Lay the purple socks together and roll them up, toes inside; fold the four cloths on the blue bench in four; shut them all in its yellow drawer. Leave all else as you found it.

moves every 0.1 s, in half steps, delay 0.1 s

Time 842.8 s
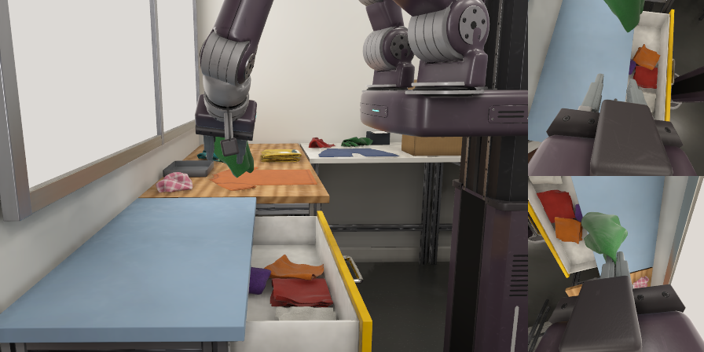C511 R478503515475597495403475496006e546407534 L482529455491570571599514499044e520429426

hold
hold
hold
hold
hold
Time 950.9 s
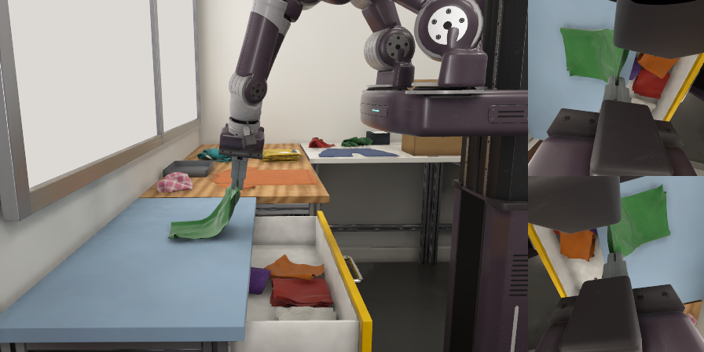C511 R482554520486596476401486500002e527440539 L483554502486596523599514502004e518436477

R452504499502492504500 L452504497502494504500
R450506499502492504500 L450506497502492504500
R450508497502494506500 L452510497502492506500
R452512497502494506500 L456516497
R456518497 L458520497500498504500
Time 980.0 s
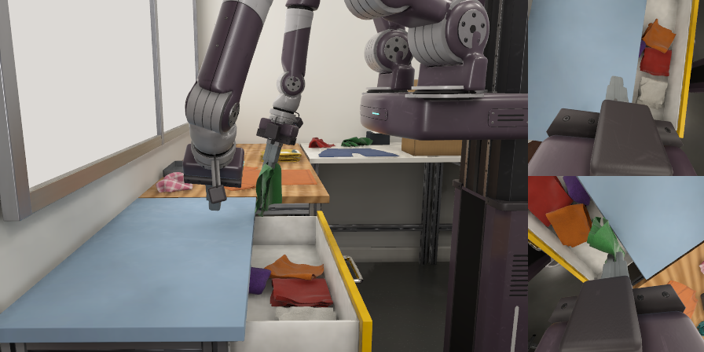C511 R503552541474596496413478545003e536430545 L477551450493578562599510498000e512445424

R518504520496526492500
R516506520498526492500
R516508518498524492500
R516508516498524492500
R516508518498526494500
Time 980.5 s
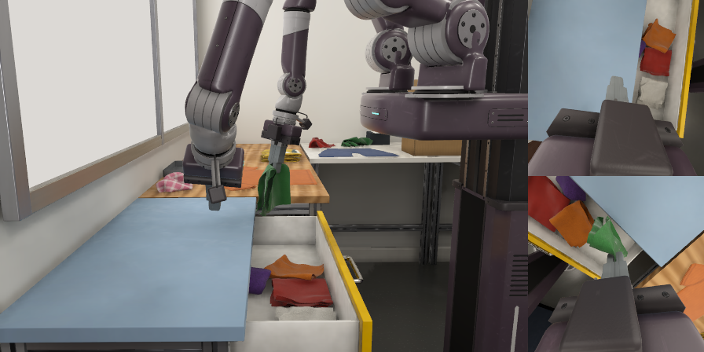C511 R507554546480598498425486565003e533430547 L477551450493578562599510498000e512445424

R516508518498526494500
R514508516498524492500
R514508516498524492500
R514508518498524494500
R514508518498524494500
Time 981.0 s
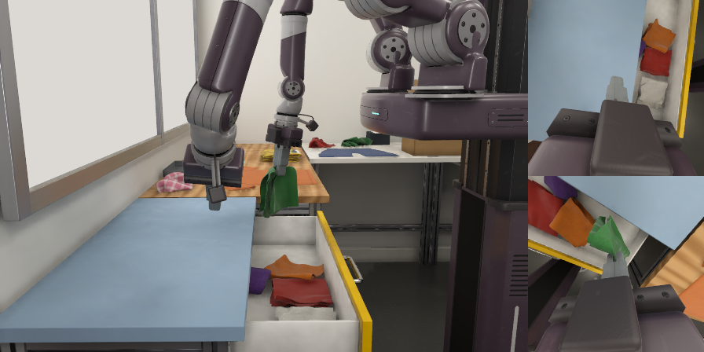C511 R511557551486599500442492581003e531432550 L477551450493578562599510499000e512445424

R514508516498526492500
R514508516498526492500
R514508516498524494500
R514510518498524494500
R514512516498526492500
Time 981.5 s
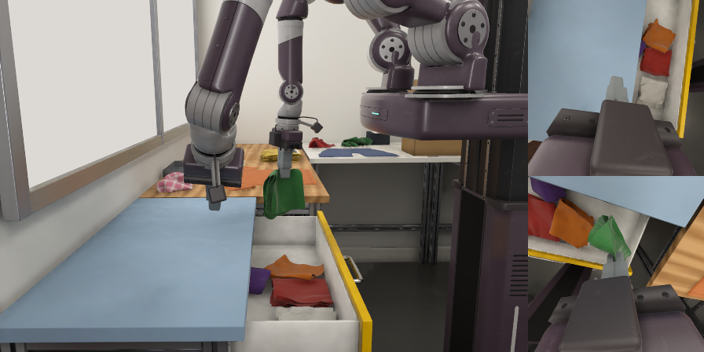C511 R514560555492600500462497592003e528434555 L477551450493578562599510499000e512445424

R514514516498526492500
R512518514500524496500
R512522514500524498500
R510524512500526498500
R508528512500526498500
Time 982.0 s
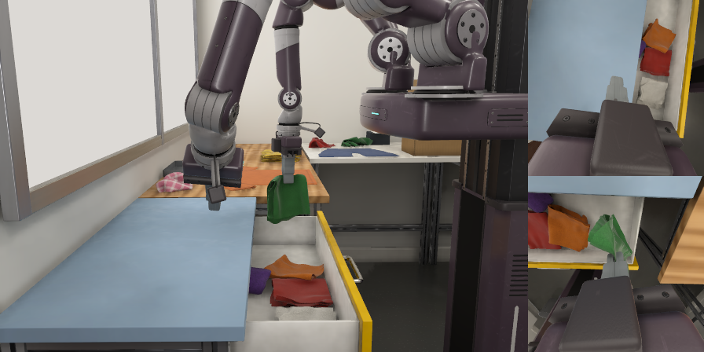C511 R517565559497600500482500598003e525438558 L477551450493578562599510498000e512445424

R506534512502524500500
R506538512502520500500
R504542510504512500500
R504546510504504500500
R502540510504500502500
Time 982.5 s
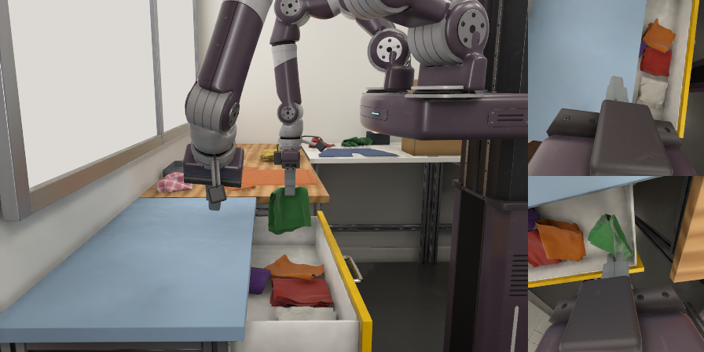C511 R518576562499600502502498600003e521451561 L477551450493578562599510499000e512445424

R502526506504500502500
R502512504
hold
R502498500
hold
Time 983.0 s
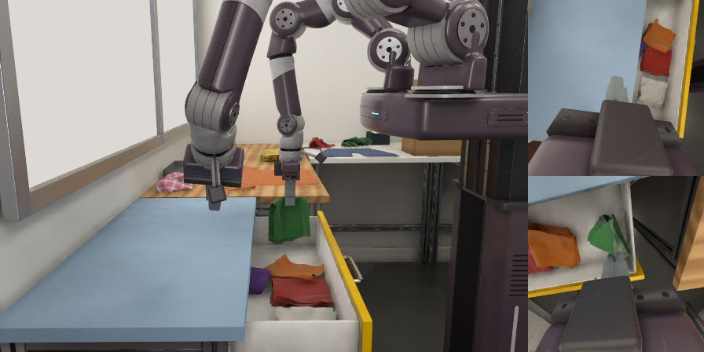C511 R518582563498600504502496600003e519455562 L477551450493578562599510498000e512445424

hold
hold
hold
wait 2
R500502500504500500500
R500506502510500500500
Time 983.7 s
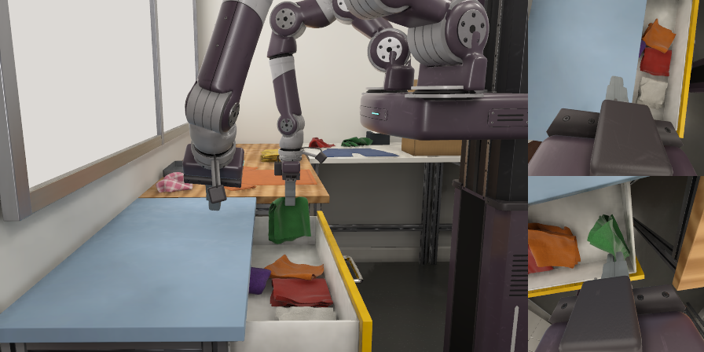C511 R518582563498600505502495600003e519455561 L477551450493578562599510498000e512445424

R500508504516500500500
R502510506522500500500
R502512506524500500500
R500512506522500500500
R500512506522500500500
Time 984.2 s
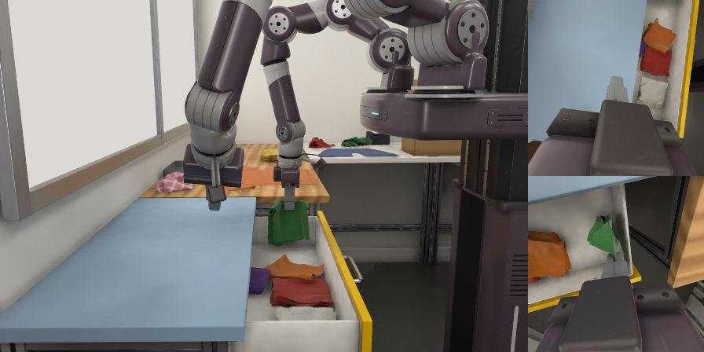C511 R518585564499597523502477597003e512460552 L477551450493578562599510498000e512445424

R500512504522500500500
R500510502522500502500
R500510498522500502500
R500514492518500500500
R500516484514500500500
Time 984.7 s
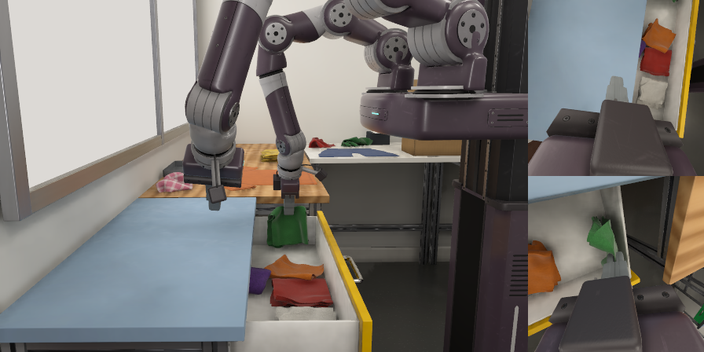C511 R518589564500591541502459591003e509468539 L477551450493578562599510499000e512445424

R500514478512500500500
R500514476512500502500
R500516478510500502500
R502516478506500500500
R502518478504500500500
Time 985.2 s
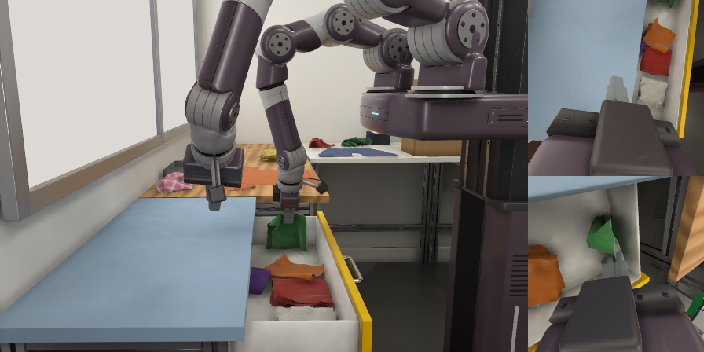C511 R517594557500587550503450587003e509475526 L477551450493578562599510498000e512445424

R502518478
R502518480502500500500
R500518478502500500500
R502520478502500500500
R500522478502500500500
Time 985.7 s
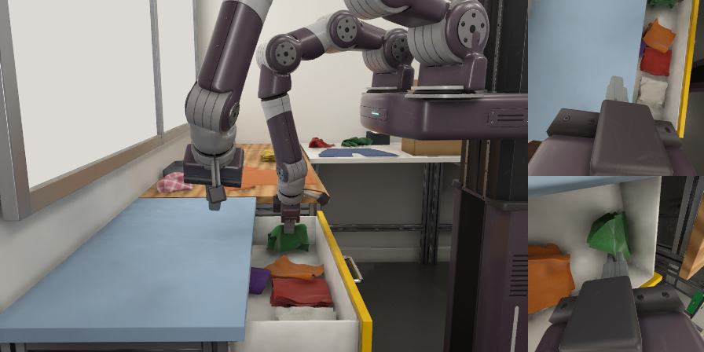C511 R517599551500585552503448585003e511481518 L477551450493578562599510498000e512445424

R502520480
R500520480
R502522480
R502522480
R502522480
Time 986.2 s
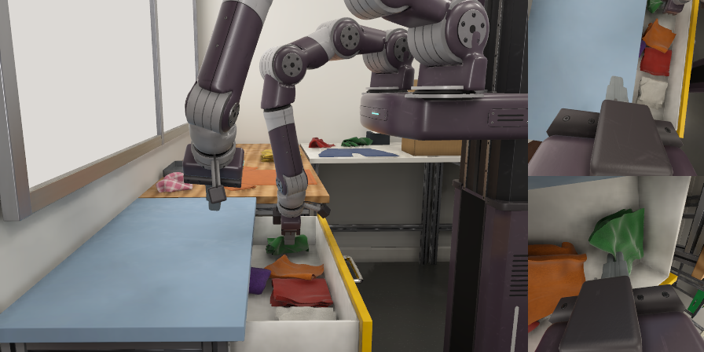C511 R517605545500585553502447585003e513486513 L477551450493578562599510498000e512445424

R500522480496498502500
R502518486494500502500
R502512490494500500500
R502506496
hold
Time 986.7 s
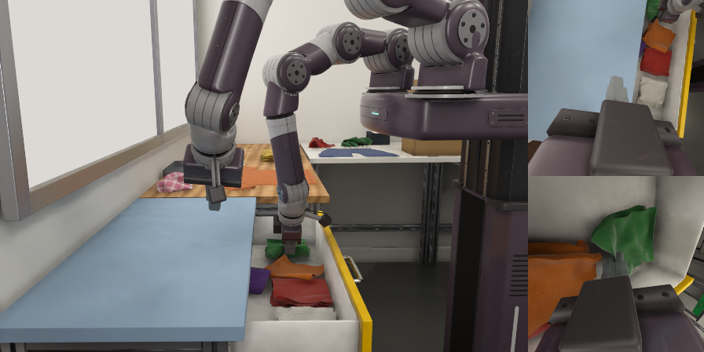C511 R517610541499587550502450587003e515491510 L477551450493578562599510498000e512445424

hold
hold
R502500502500500500517
hold
hold
R500498500
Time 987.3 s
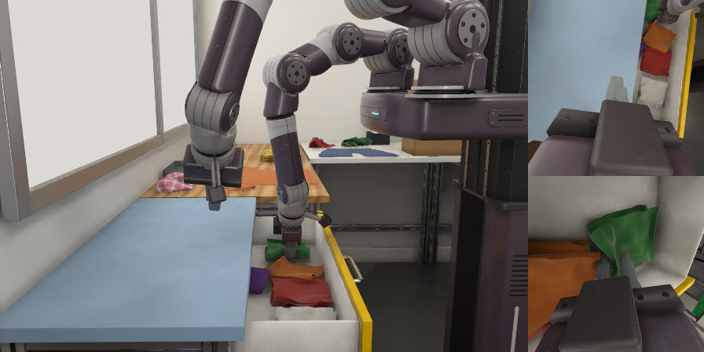C511 R517610541500587550502450587020e515491511 L477551450493578562599510498000e512445424

hold
hold
R502498502
R502492498
R502486492502500500500
R502482486504500500500
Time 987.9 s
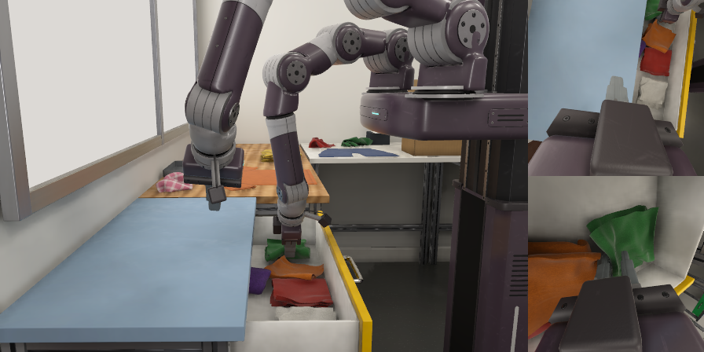C511 R517609540499587550502450587020e515489509 L477551450493578562599510498000e512445424

R502478482504500500500
R500474482
R502474486
R502472488494500500500
R502470490490500500500
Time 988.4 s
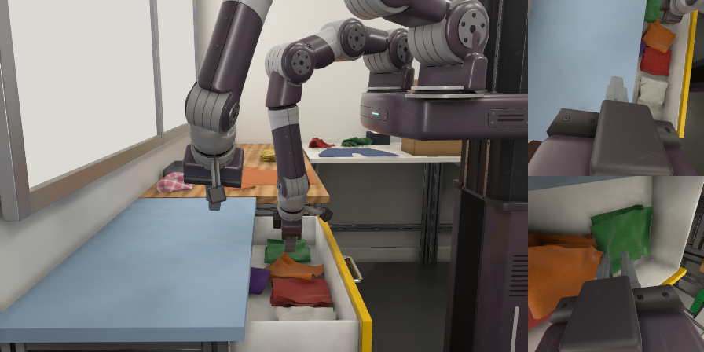C511 R517603535499586551502449586020e516483505 L477551449493578562599510498000e512445424

R502470494488502500500
R502472494488500500500
R502472500486500502500
R500472504484500502500
R500472506484500502500
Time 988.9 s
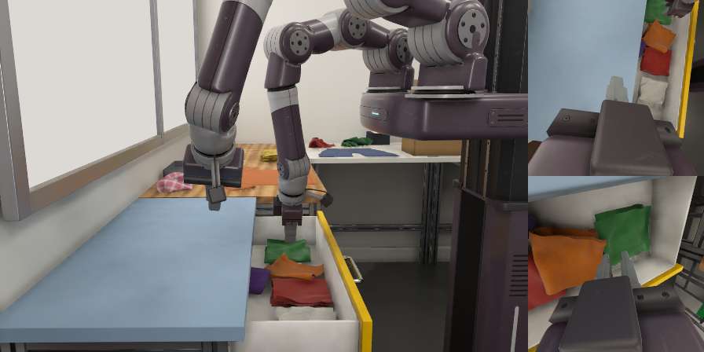C511 R517596534498591542503458591020e515474508 L477551449493578562599510498000e512445424

R500472508484500502500
R502472510484500504500
R502470510484500504500
R502470508484500502500
R502474508484500502500
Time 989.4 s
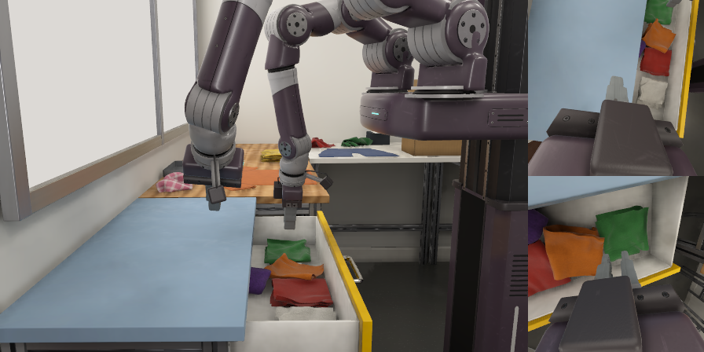C511 R516587535495596526503474597020e517461520 L477551450493578562599510498000e512445424

R502480508488500502500
R502484506492500502500
hold
R502498502498500500500
hold
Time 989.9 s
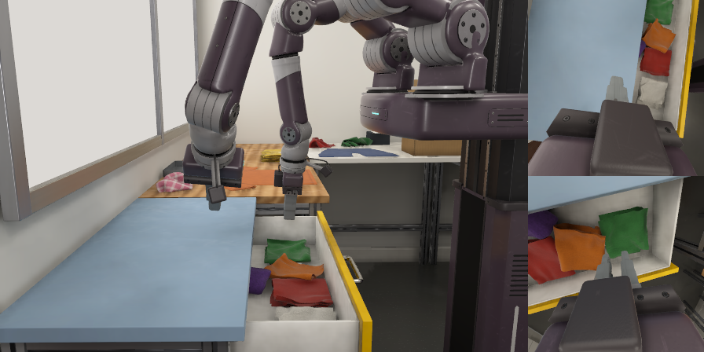C511 R516583537493598518503482598020e520457526 L477551450493578562599510498000e512445424

hold
R500494506498500500540 L520502510496500498530
R498488512498500502500 L538506517492500496500
R498484516496500504500 L554510525488500494500
R498484518494500504500 L565512531486500494500
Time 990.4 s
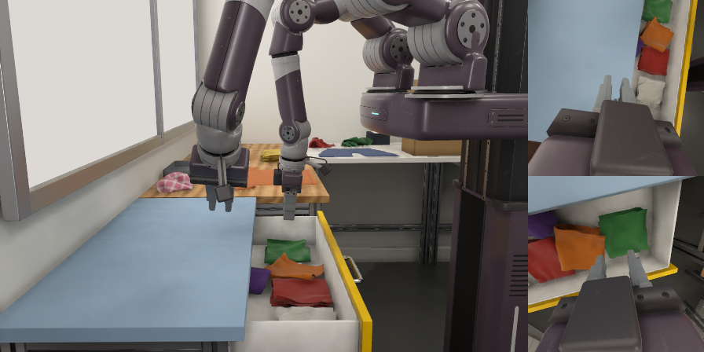C511 R516582538493598517503483599056e520456528 L480552451494580560600509498031e512443426

R496484520494498504500 L571512533486500492500
R496484520494498504500 L571512533486500492500
R496482518496500504500 L571514533486500492500
R498482518496500504500 L571514533486500492500
R498482518494500504500 L571514533486500492500
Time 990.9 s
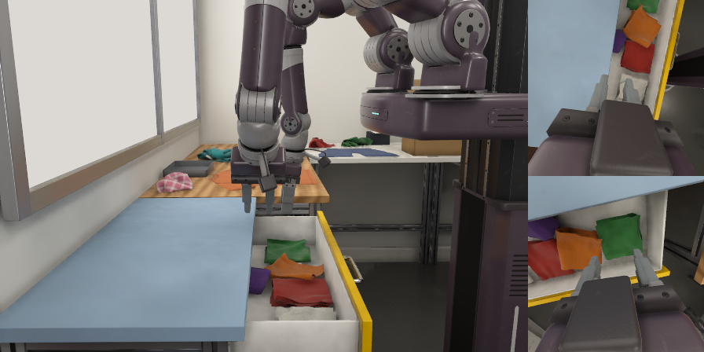C511 R514577543488599511503489599060e525450538 L500556460499588548600502498030e513438436

R496482520494500504500 L569516531486500492500
R496482520494500504500 L567520533486500492500
R496484518494500504500 L563524535486500492500
R496486518496498504500 L563528535486500492500
R494486520496498504500 L561530535486500492500
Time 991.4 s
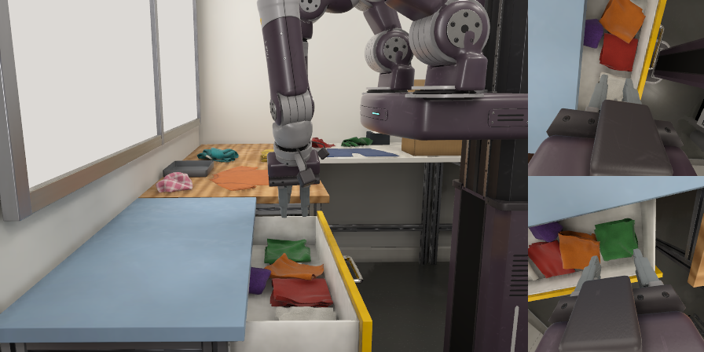C511 R513573548485599506503494600060e531447545 L516562468505593537600495499030e512439446

R496486520494500504500 L561530533488500492500
R496486522494500504500 L561530533488500492500
R496488524496500504500 L563530533486500492500
R494488522496498504500 L561530535486500494500
R494490522496498502500 L559532535488500494500
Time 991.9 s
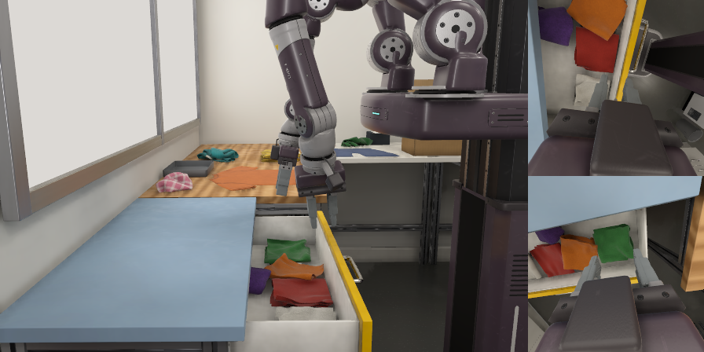C511 R511569555481598501502499600060e536444553 L534571479513596524599487500030e515449471

R494490522496500502500e494492526 L557534533488500492500
R496490522494500504500 L551540531490500496500
R496488522494498504500 L547546529492500500500
R494490522496498504500 L541552527492500504500
R494492520496500504500 L534552525492500504500
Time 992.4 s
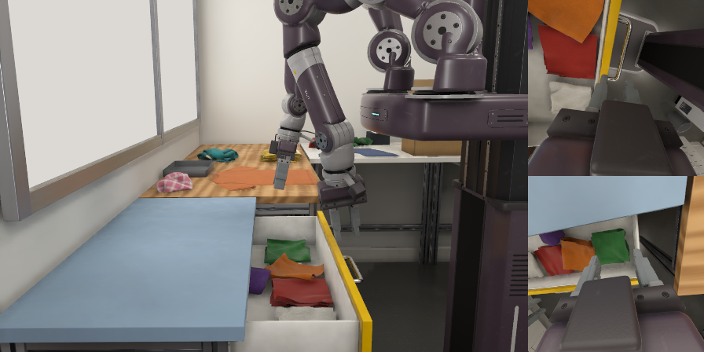C511 R509566561478597496500505600060e533442561 L548583488516598513599484502030e524462494

R498492516496500502500 L528542519496502502500
R498494510498500502500 L520528512498502502500
R500496504 L510514506
hold
hold
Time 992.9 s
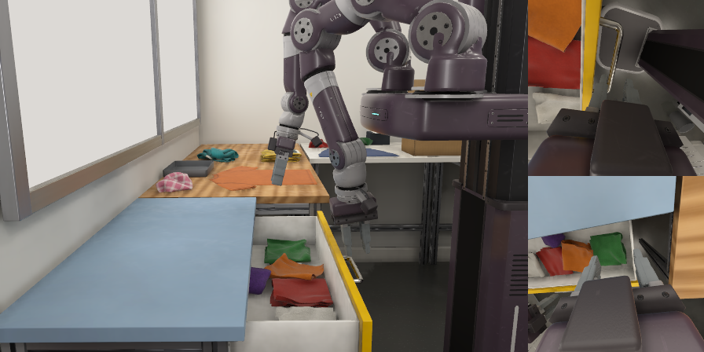C511 R509565565476597493500507600060e533441565 L553592492514599509599486501030e530469502

hold
hold
hold
R502496496
hold
hold
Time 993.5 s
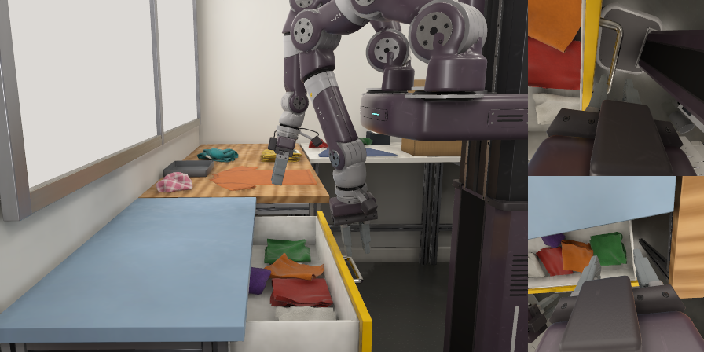C511 R509565564476597494500507600060e533441564 L553592493514599510599486501030e530469502

hold
L502508498500500504500
L502518498500500506500
L502526498500500508500
L502532498500502510500
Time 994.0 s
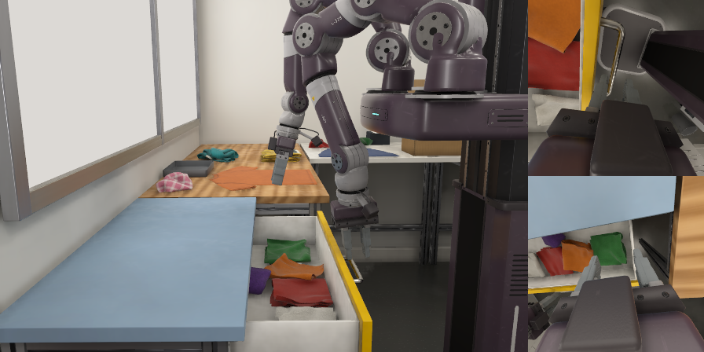C511 R509565564476597494500507600060e533441564 L553595492510599510599489501030e532473503

L500534498502502512500
L500536498502502510500
L502534498500502508500e530530495
L502532498500502508500
L502524500500502508500
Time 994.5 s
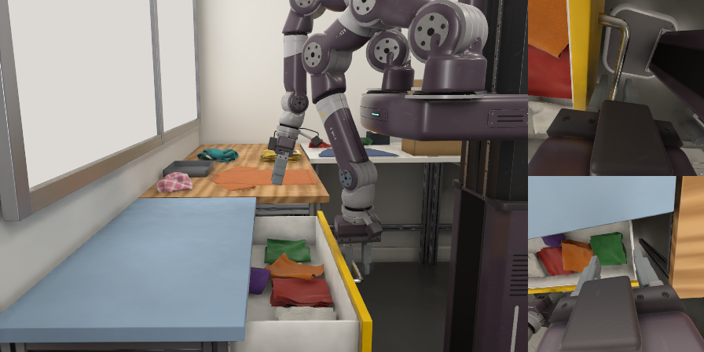C511 R509565564476597493500507600060e533441564 L553605493503599510600497499030e536481504

L502516498
L500508500
hold
hold
L502498498
L502498498500500500496
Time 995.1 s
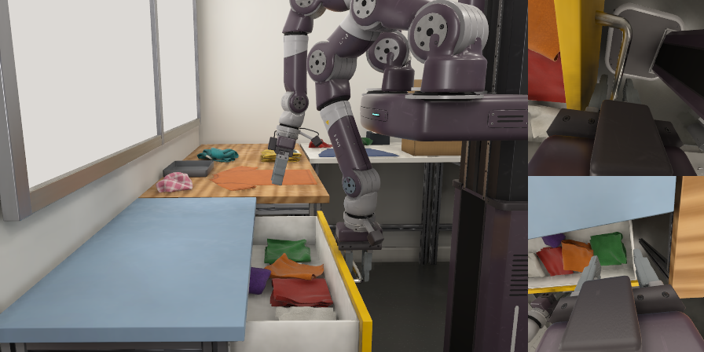C511 R509565564476597494500507600060e533441564 L553608493500599510600500499030e539485504

hold
L502500498502500502496
hold
L502498498500500500496
hold
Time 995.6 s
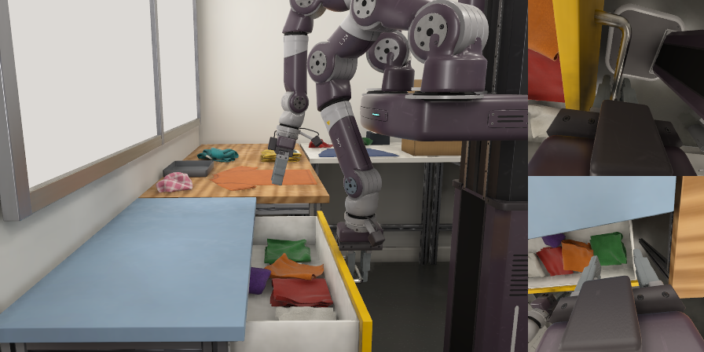C511 R509565564476597494500507600060e533441564 L553608493500599511600500499018e539485504

L500498500500500500496
hold
L502500498500500500496
hold
hold
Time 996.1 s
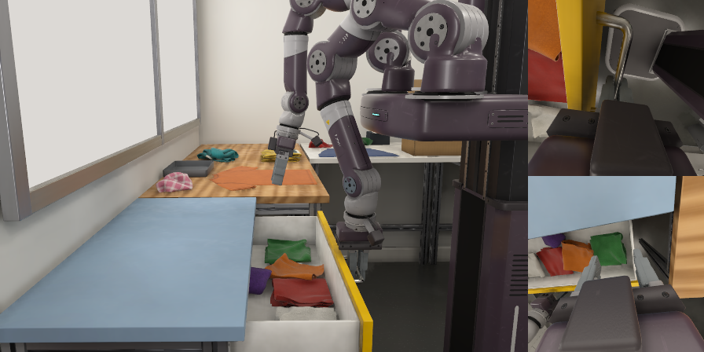C511 R509565564476597493500507600060e533441564 L553608493500599511600500499012e539485504

hold
L492500498500500504497
L482500498500500508500
L470500499500502512500
L462500499500502514500
L460500499500500514500
